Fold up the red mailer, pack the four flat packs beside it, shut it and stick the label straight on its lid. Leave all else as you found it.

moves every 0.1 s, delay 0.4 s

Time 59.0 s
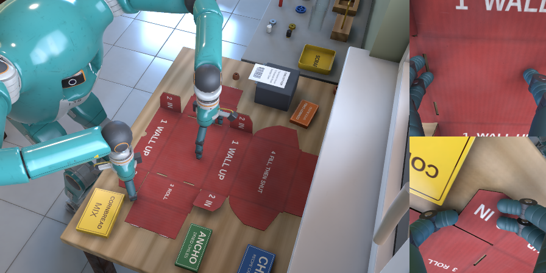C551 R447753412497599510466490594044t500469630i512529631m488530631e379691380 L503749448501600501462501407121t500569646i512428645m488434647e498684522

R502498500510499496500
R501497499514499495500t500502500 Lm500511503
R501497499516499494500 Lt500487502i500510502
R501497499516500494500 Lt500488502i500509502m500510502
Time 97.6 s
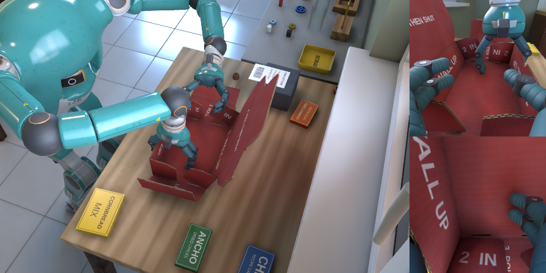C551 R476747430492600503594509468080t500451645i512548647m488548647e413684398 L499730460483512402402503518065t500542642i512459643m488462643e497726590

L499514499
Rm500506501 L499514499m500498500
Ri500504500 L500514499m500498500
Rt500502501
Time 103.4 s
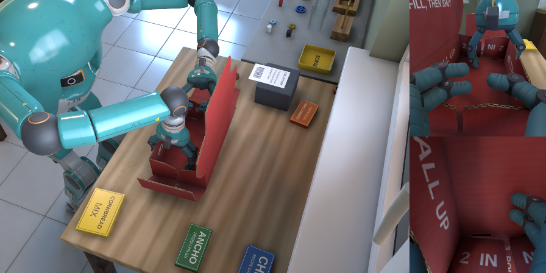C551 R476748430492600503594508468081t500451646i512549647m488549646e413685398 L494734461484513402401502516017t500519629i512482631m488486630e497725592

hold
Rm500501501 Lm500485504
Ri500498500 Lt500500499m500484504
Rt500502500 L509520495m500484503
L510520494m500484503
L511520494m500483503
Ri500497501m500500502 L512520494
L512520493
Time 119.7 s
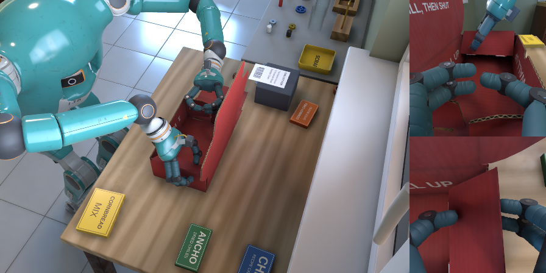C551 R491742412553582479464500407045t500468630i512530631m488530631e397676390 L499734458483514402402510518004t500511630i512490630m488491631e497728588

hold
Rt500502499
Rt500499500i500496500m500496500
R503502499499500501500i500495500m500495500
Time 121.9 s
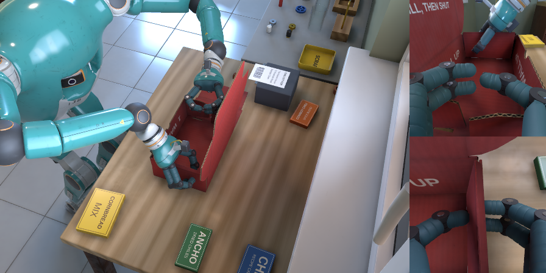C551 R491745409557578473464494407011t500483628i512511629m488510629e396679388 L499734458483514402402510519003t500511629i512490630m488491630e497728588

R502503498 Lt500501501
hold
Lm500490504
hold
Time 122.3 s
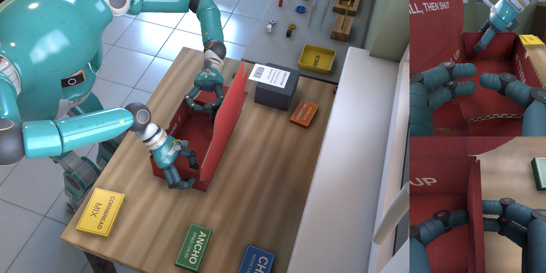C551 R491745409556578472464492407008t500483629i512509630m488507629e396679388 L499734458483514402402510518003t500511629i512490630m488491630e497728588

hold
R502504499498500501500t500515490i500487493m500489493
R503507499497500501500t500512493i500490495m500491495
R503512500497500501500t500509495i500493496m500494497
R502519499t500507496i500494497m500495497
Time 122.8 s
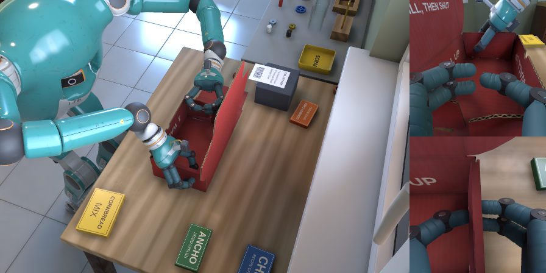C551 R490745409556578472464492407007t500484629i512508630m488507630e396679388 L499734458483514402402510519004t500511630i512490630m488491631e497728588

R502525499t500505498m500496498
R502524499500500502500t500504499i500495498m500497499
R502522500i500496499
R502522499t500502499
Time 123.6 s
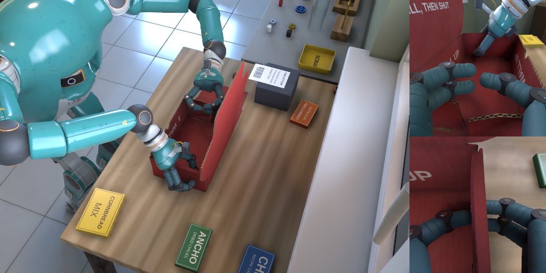C551 R490748409555578469463489408005t500486628i512509630m488508630e398681389 L499734458483514402402510519004t500511630i512490630m488490631e497729588

R503521498
R503521498
Ri500496498 Lm500492502
hold
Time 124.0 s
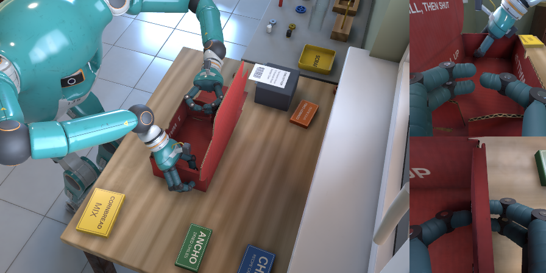C551 R490749409554579469464488408006t500486628i512510631m488508630e399681389 L499734458483514402402509519004t500511630i512490630m488490631e497729588

Lm500492502
Rt500500499 Lt500501499m500492503
hold
Rt500504497i500492496m500493496
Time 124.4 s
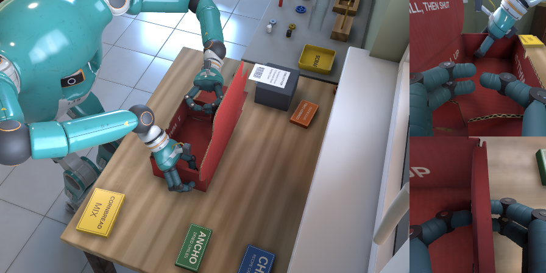C551 R490749409553579469464488408006t500486628i512510631m488509630e399681389 L499734458483514402402509519004t500511630i512490630m488490631e497729588

R503518498t500511494i500487493m500488493
Rt500515491i500483490m500485491 Lt500501501
R503517498m500485491
Rt500516490i500482490m500483490
Lm500491504
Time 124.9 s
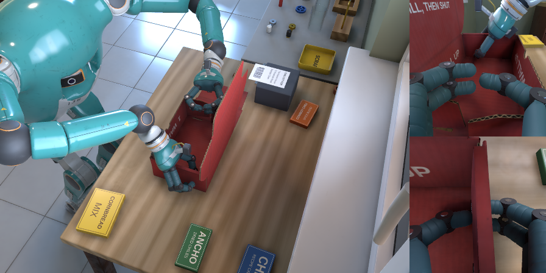C551 R490750409553579469464489407005t500487627i512510630m488508630e399681389 L499734458483514402402509519003t500510628i512490630m488491630e497729588

Lt500501501
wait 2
L504518496t500501500
L503516496
L502515495
L502514495
hold
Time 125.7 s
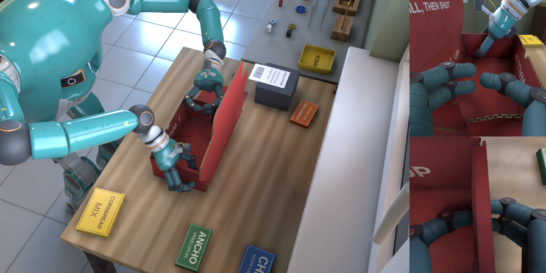C551 R490749409553579470464489408004t500488628i512510631m488508630e399681389 L499734458483514402402509519004t500511630i512490630m488491631e497729588

Lt500501500m500493502
Lm500494502
hold
L503512497t500506500i500496500m500490501
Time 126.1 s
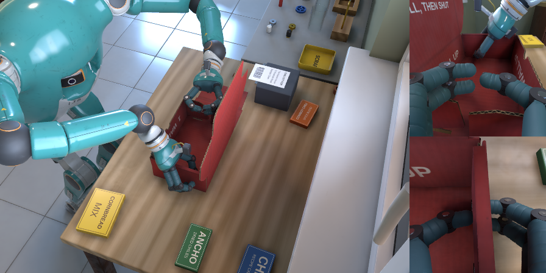C551 R490750409553579470464489408004t500488627i512510631m488508630e399681389 L499734458483514403402509519004t500511630i512490630m488489632e498728588

L503502498t500516501i500487500m500480500
L502491498t500526500i500481500m500474499
L501484498t500525500m500472498
R503516497 L501481500t500511500m500488498
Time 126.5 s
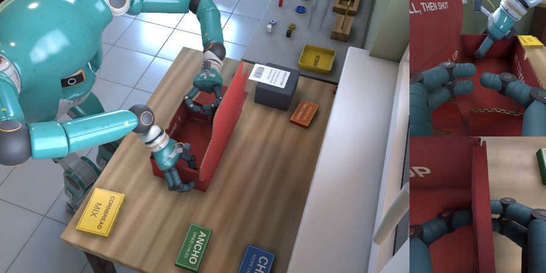C551 R490750409553579470464489408004t500488628i512510631m488508630e399681389 L498734457482514403402509519005t500511630i512490630m488489632e498729587

L501487511t500498500m500502499
L500493523500500501500t500494500m500508500
L499496528505499504500t500495499m500508500
L499495528512498509500
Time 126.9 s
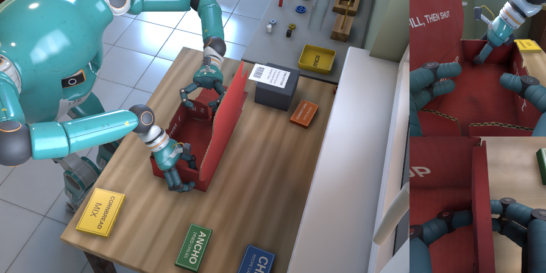C551 R490750409553579470464489408004t500488627i512510631m488508630e399681389 L498728457482513402402509519052t500537630i512472630m488462631e499726588

L499493526520497515500m500502500
L500493525526495520500t500499500
L502494525528491521500
L504497525529488520500
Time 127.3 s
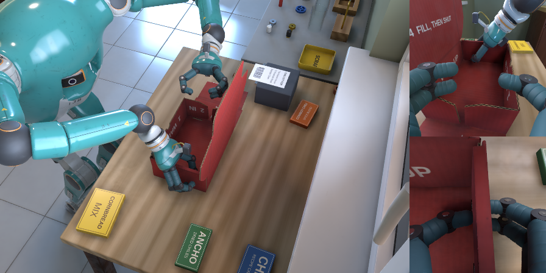C551 R490750409553579469464489408004t500488627i512510631m488508630e399681389 L498724468483517403402504518046t500532630i512470630m488469630e496720596

L507502523529486519500
L510505521529484517500
L511509519528482516500
L512512518528480514500
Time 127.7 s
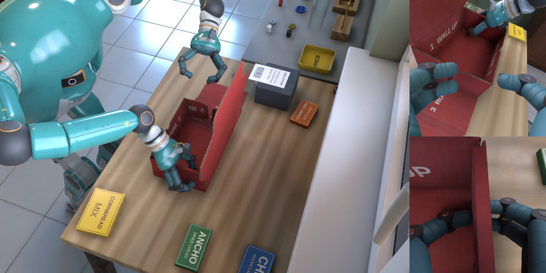C551 R490750409553579470464489408004t500488627i512510631m488508630e399681389 L497721480483548414404472503044t500531629i512470630m488470630e492696603

L513516518528479512500
L514519517528478510500
L514523515528476508500
L514525514526476506500e513502473
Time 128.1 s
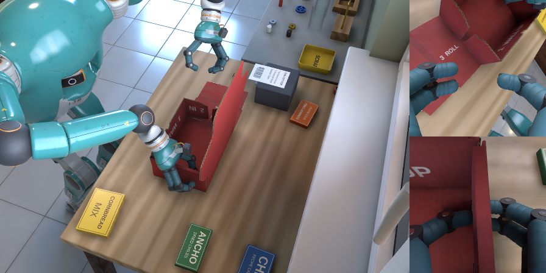C551 R490750409553579469464489408004t500488627i512510631m488508630e399681389 L501724490487576437418456464044t500531629i512470630m488470630e493691600

L513529512524477504500e511502476
L510531510520480501500
L506531507512488500500
L503529503
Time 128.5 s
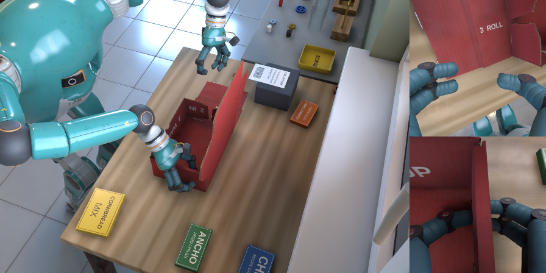C551 R490750409553579469464489408004t500488627i512510631m488508630e399681389 L506733499492595469443470423044t500531629i512470630m488470630e499692590

L502523501
L501515499
L501508498
hold
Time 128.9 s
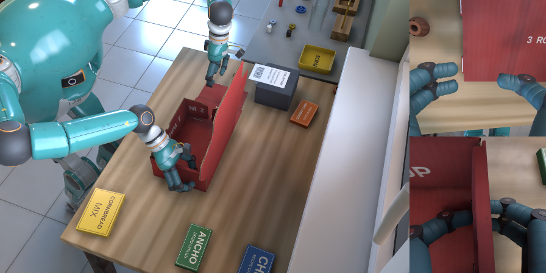C551 R490750409553579470464489408004t500488627i512510631m488508630e399681389 L509745504495599491464489407044t500531629i512470630m488470630e503694582

hold
hold
hold
L503502499
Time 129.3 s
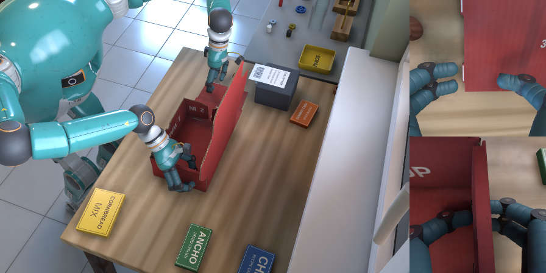C551 R490750409553579470464489408004t500488627i512510631m488508630e399681389 L509750504495599490464489407044t500531629i512470630m488470630e503696583

L503503498
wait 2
L502501499
hold
L502502499
L501504499
L501506499
L502506499
L502506499
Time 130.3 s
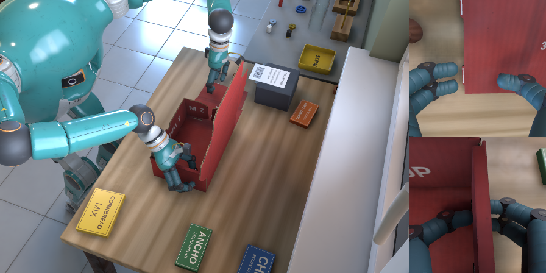C551 R490750409553579470464489408004t500488627i512510631m488508630e399681389 L510751503495599490464489407044t500531629i512470630m488470630e503696582

L501506498
L501506498
L502501499
Lm500500501
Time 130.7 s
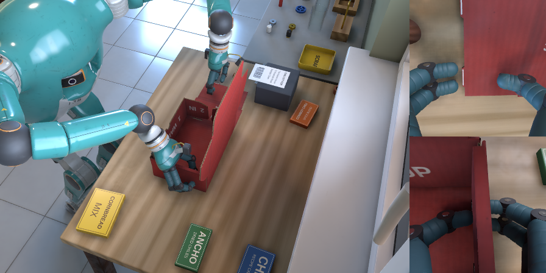C551 R490750409553579470464489408004t500488627i512510631m488508630e399681389 L510752504495599490464489407044t500531629i512470630m488470630e503697583

hold
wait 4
L501502497
L500501496
L500501495
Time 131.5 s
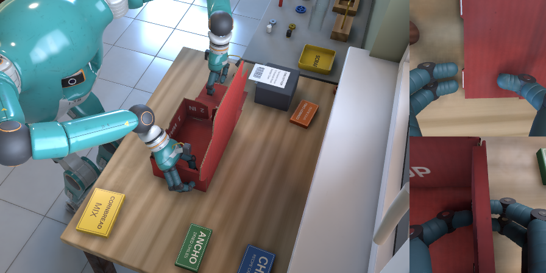C551 R490750409553579470464489408004t500488627i512510631m488508630e399681389 L510753504495599490464489407044t500531629i512470630m488470631e503697583

L500502495
L500502495
L500501495
L502501499m500501500
L502502500
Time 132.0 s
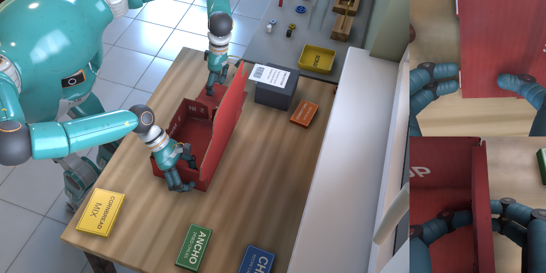C551 R490750409553579470464489408004t500488627i512510631m488508630e399681389 L509753502495599490464489407044t500531629i512470630m488470631e503698582

Li500501500m500502499
hold
hold
hold
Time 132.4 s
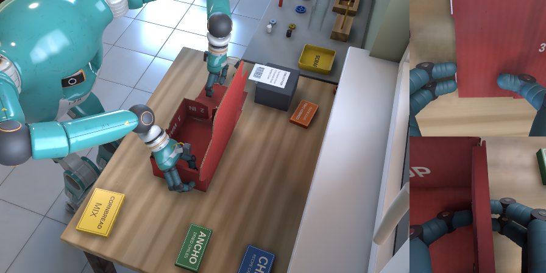C551 R490750409553579470464489408004t500488627i512510631m488508630e399681389 L509753502495599490464489407045t500531629i512469631m488468631e503698581

L501501497
L501501497500500500500m500502500
L501500497494500502500
L501498498488500504500
L501497499485500506500
L502496500484500506500i500502499m500503500
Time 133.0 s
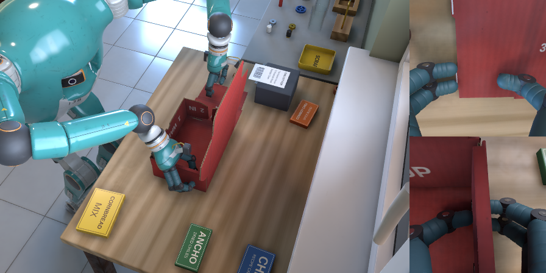C551 R490750409553579470464489408004t500488627i512510631m488508630e399681389 L509753502495599490464489407045t500531629i512469631m488469630e503698581

L502495500484500506500i500503499m500504500
L502493499486500506500
L501490496491500504500
L500486493i500504499
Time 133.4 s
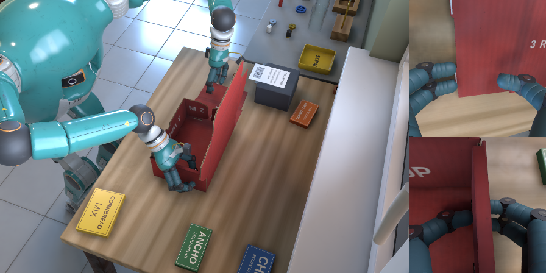C551 R490750409553579470464489408004t500488627i512510631m488508630e399681389 L509752502489596474465472411046t500531629i512468631m488468631e501697588

L499482489m500505499
L497480486m500506499
L495480481i500506499
L493481476m500507499
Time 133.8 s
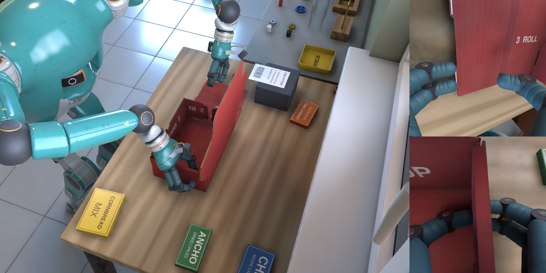C551 R490750409553579470464489408004t500488627i512510631m488508630e399681389 L509748502483590459467455417046t500531629i512468631m488468631e496695596

L491485472i500506500
L491490470m500506501
L493496475i500502502m500503502
L496501484i500499502m500500502
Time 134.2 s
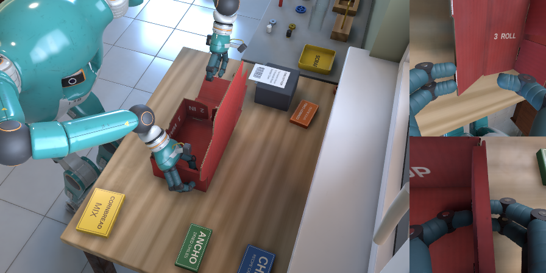C551 R490750409553579469464489408004t500488628i512510631m488508630e399681389 L508738498484590459467456416045t500531629i512469630m488469630e498694594

L501505498i500496503m500498503e499498501
L506508511i500495503m500496503
L510512521i500494503m500495503
L513516526i500493503m500494503
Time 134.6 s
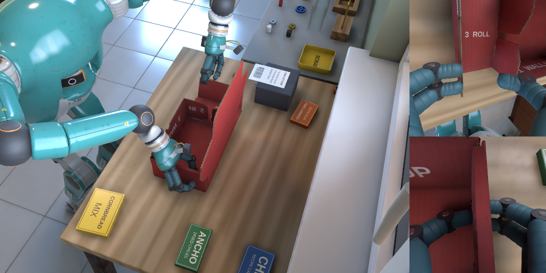C551 R490750409553579470464489407004t500488628i512510631m488508630e399681389 L504732488483589458467455417038t500531629i512476629m488476629e502695584

L513520526i500493503m500494503
L511521523
L508523515i500500499m500499499
L504525503m500501498
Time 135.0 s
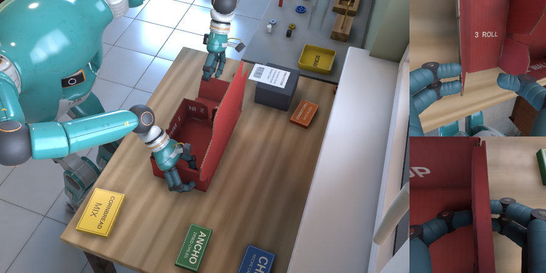C551 R490750409553579470464489408004t500488628i512510631m488508630e399681389 L506735494483589458467455417041t500531629i512473630m488473630e500694589

L498520489
L494512478i500501499
L493505475
L493501476
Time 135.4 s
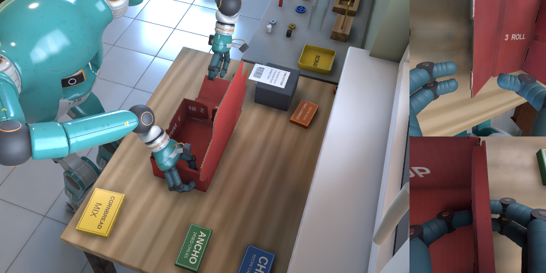C551 R490750409553579470464489408004t500488628i512510631m488508630e399681389 L510744503483589458467455417045t500531629i512469632m488469632e495694597

L494497479e508501484
L495493482
L496486486
L497481488
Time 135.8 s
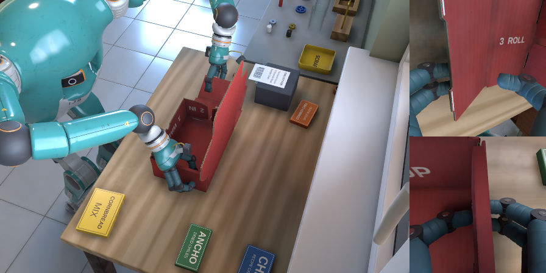C551 R490750409553579470464489408004t500488628i512510631m488508630e399681389 L507748494483589458467455417044t500531629i512470631m488470630e499698592

L496475484
L495471480
L493472475
L491476472m500501500
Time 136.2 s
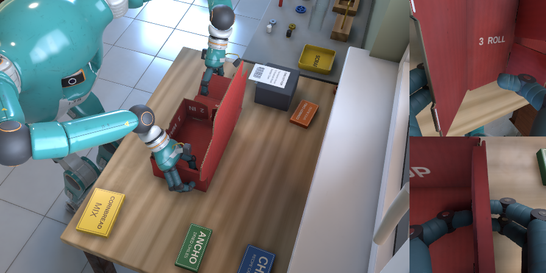C551 R490750409553579470464489407004t500488628i512510631m488508630e399681389 L504743488483589458467455417044t500531629i512470631m488470630e502698586

L490481468
L489487466i500502500
L489493466
L490497469m500501500
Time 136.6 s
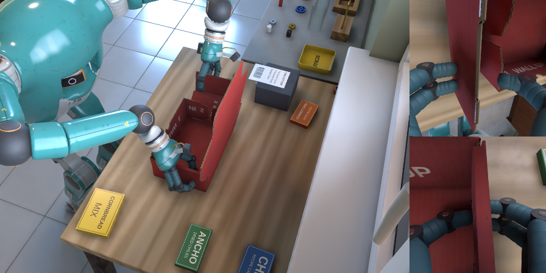C551 R490750409553579470464489407004t500488628i512510631m488508630e399681389 L501731479483589458467455417045t500531629i512469631m488469631e504696577

L494500481
L499501493
hold
hold
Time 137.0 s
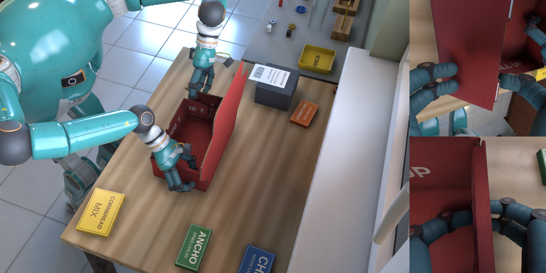C551 R490750409553579470464489407004t500488628i512510631m488508630e399681389 L495725465483589458467455417044t500531629i512470631m488470631e507695562

L510503518e499496521
L517503538
L520499546
R502515498 L520493543
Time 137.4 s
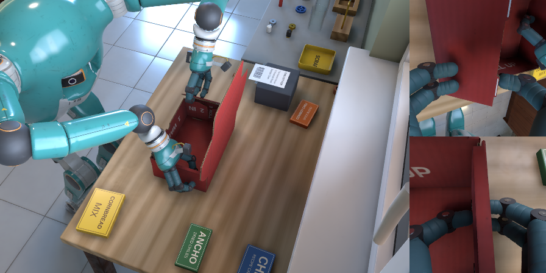C551 R490750409553579470464489407004t500488628i512510631m488508630e399681389 L494725462483589458467455417044t500531629i512470631m488470631e507694557

L521488539503500498500i500499500
L524484536506499495500
L533491534512498488500
L541502534518497481500
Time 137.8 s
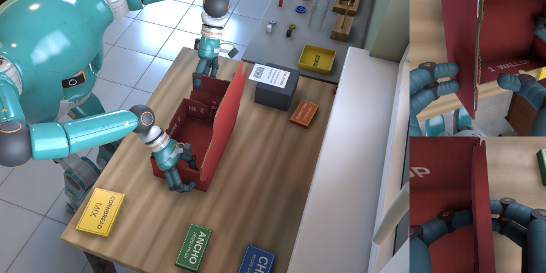C551 R491750409553579470464489407004t500488628i512509631m488508630e398682389 L500724478483589458468455417043t500531629i512471631m488470631e505693571

L539506538520497477500e496488505
L531509540520497478500e494490512
L519524528513498486500
L508541511505499495500
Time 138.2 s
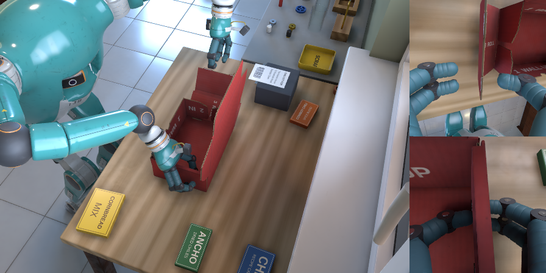C551 R491750409553579470464489407004t500488628i512509631m488508630e398682389 L512719494496595469464470412044t500531629i512470631m488470631e502689581

L502541499
L499529491
L495510483
L492496477
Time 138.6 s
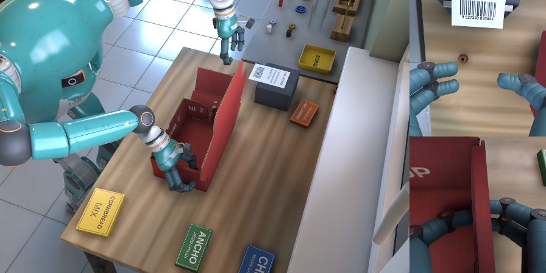C551 R491750409553579470464489407004t500488628i512509631m488508630e399681389 L524727509522597491463500407044t500531629i512470631m488470631e500687585

L492490474
L492490473
L491492473
L491492472
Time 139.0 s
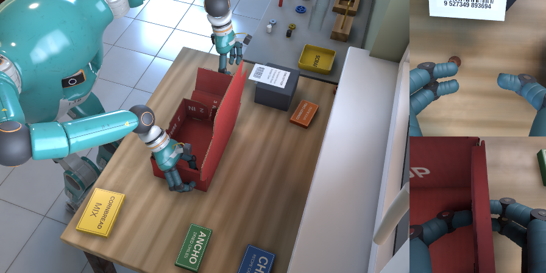C551 R491750409553579470464489407004t500487628i512509631m488508630e399681389 L522736505522597491463500407044t500531629i512470631m488470631e501691584

L491493472
L491493472e503495473
L491493473
L492493473
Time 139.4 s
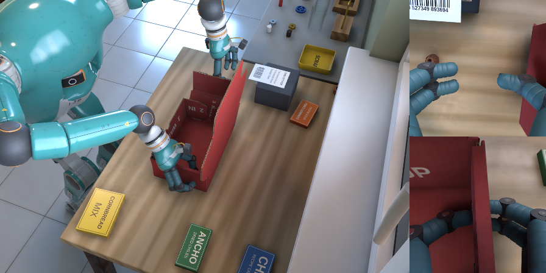C551 R491750409553579470464489407004t500487628i512509631m488508630e399681389 L518731493522597491463500407044t500531629i512470631m488470631e505691572

L492497474
L493501474
L494504475
L494506476500500499500
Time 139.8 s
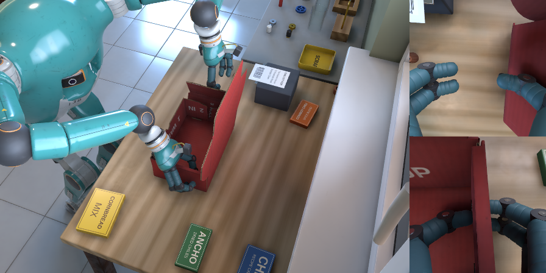C551 R491750409553579470464489407004t500487628i512509631m488508630e399681389 L513728482522597491464500407043t500531629i512470631m488470631e506689560

L496509478499500497500
L498513480498500496500t500501500
L501516483498500494500
L502518485497500492500t500502501
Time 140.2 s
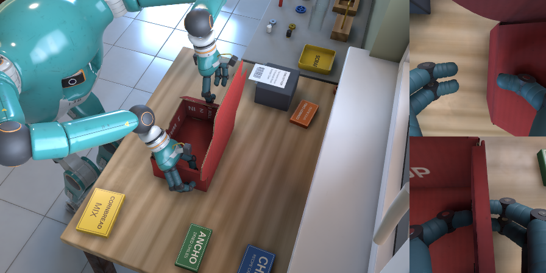C551 R491750409553579470464489407004t500488628i512509631m488508630e399681389 L509728471522597491463500407043t500530629i512470631m488470631e506689549

L504520488496500489500
L505522492495500486500
L505522496495500485500
L505522498495500486500
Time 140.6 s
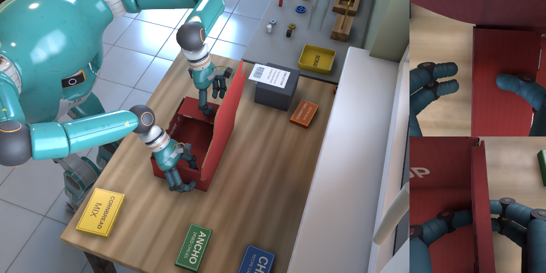C551 R491750409553579470464489407004t500487628i512509631m488508630e399681389 L509733463530595489464500407042t500530628i512470631m488470631e506691542

L504520499495501488500t500501501
L504516500496501490500
L503509501498500494500t500501501i500501500
L502504500t500497499i500503499m500503499
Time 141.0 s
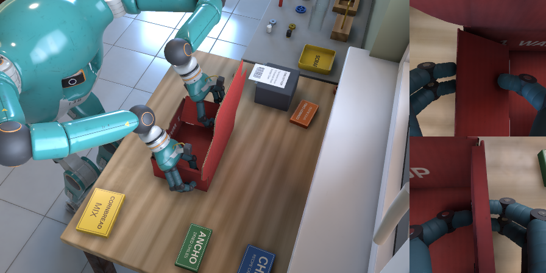C551 R491750409553579470464489407004t500487628i512509631m488508630e399681389 L510741460548586482464501407045t500532630i512470631m488470631e506695541

hold
hold
Lt500499500i500498501m500498501
Lt500499500m500497501
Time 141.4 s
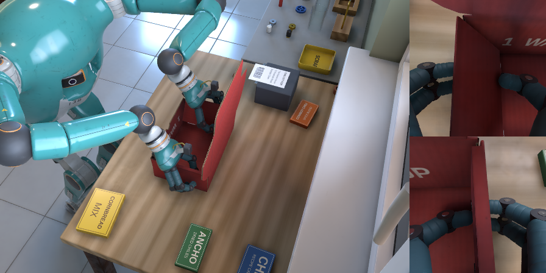C551 R491750409553579470464489407004t500487628i512509631m488508631e399681389 L511745460558578477463500407046t500533630i512470631m488471631e506699542

Lt500498500i500504501m500504501
L501501499t500501500i500505500m500505500
L501501498501500500500i500505500m500505500
Li500501500m500501500
L501502498501500500500t500493498i500506498m500506498
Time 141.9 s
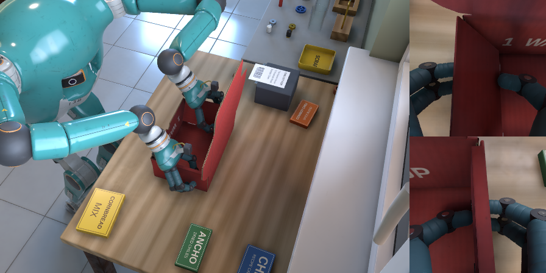C551 R491750409554579470464489407004t500487628i512509631m488508631e399681389 L511746460558578477463500407044t500532630i512471631m488471630e506699542

Lt500484495i500512495m500512495
Lt500479491i500517492m500516492
L500501498t500485494
L499501498501500499500t500487495i500517493m500517493
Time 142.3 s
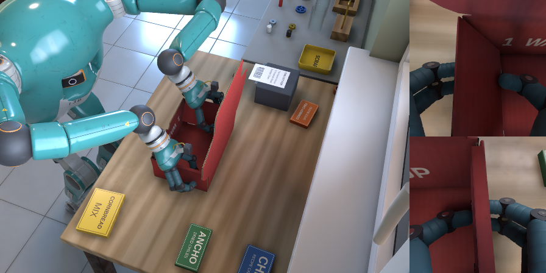C551 R491750409553579470464489407004t500487628i512509631m488508631e399681389 L511746460558578478463501407042t500533630i512474631m488475631e506699542

L499501498i500517493m500517493
L499501498502501500500t500489495i500517493m500517493
L499501498502501500500t500488495i500518493m500517493
L500501498t500487494m500517493
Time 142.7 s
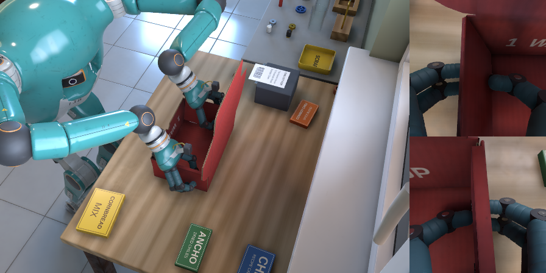C551 R491750409554579470464489407004t500487628i512509631m488508631e399681389 L512746461559578479464502407023t500520626i512480629m488480628e506699542

L500501499501501499500t500486493i500518492m500517493
L499501498502501499500t500487492i500517492m500516492
L499501498t500486492i500516493m500516493
L499501498502501500500i500516492
